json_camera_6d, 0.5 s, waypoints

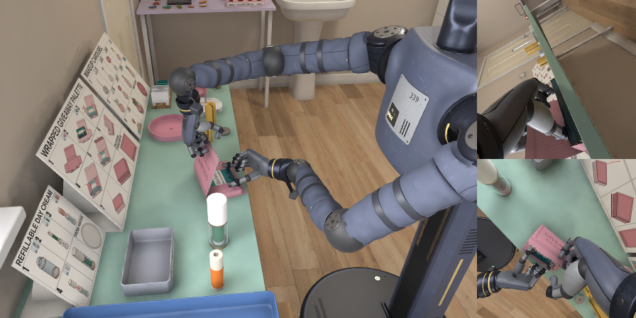R -71 -39 1149, 69 39 61, -63 74 24, 24, tips 16 19 107, 17 73 106, 6 44 75, -10 40 66, -21 39 59. L -29 48 1218, -95 31 -3, 21 57 -79, 60, tips 12 4 125, 13 -99 126, 6 -44 73, -10 -40 64, -21 -39 58. Base. Camera 778, 0 -81 -58
{"right": {"position": [-0.071, -0.039, 1.149], "rotation": [0.363, 0.547, -0.754, -0.628, 0.742, 0.236], "gripper": 0.024, "thumb": [0.016, 0.019, 0.107], "index": [0.017, 0.073, 0.106], "middle": [0.006, 0.044, 0.075], "ring": [-0.010, 0.040, 0.066], "little": [-0.021, 0.039, 0.059]}, "left": {"position": [-0.029, 0.048, 1.218], "rotation": [0.229, 0.758, 0.611, 0.214, 0.573, -0.791], "gripper": 0.060, "thumb": [0.012, 0.004, 0.125], "index": [0.013, -0.099, 0.126], "middle": [0.006, -0.044, 0.073], "ring": [-0.010, -0.040, 0.064], "little": [-0.021, -0.039, 0.058]}, "base": [0.000, 0.000, 0.000]}

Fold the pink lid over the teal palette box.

{"right": {"position": [-0.030, -0.020, 1.187], "rotation": [0.547, 0.486, -0.681, -0.572, 0.811, 0.119], "gripper": 0.025, "thumb": [0.016, 0.019, 0.107], "index": [0.016, 0.074, 0.108], "middle": [0.006, 0.044, 0.075], "ring": [-0.010, 0.040, 0.067], "little": [-0.021, 0.039, 0.059]}, "left": {"position": [-0.028, 0.051, 1.220], "rotation": [0.139, 0.785, 0.604, 0.222, 0.570, -0.791], "gripper": 0.060, "thumb": [0.015, 0.004, 0.125], "index": [0.015, -0.098, 0.126], "middle": [0.006, -0.044, 0.073], "ring": [-0.010, -0.040, 0.064], "little": [-0.021, -0.039, 0.058]}, "base": [0.000, 0.000, 0.000]}
